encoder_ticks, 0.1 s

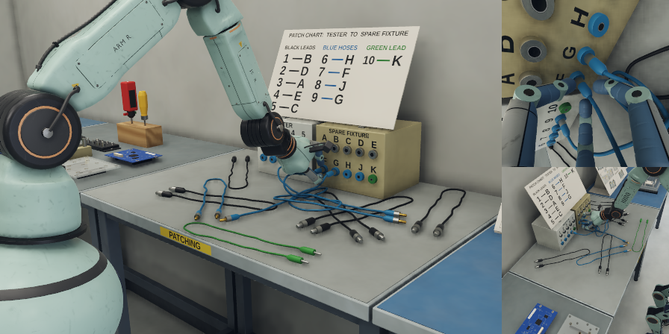R joints 7 39 110 -20 -34 -157, 645 -33 52, 82 9 -56, -57 15 -81, 24, tips 0 -22 146, 16 10 146, -16 10 146. Torso joints 272. Base. Camera -370 -846 415, 67 69 -26, 71 -70 -4
2125,2488,3304,1816,1658,260,24,0,-22,146,16,10,146,-16,10,146,272,0,0,2048

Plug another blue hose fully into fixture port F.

2128,2487,3314,1812,1650,259,35,0,-21,147,25,13,148,-20,12,147,272,0,0,2048
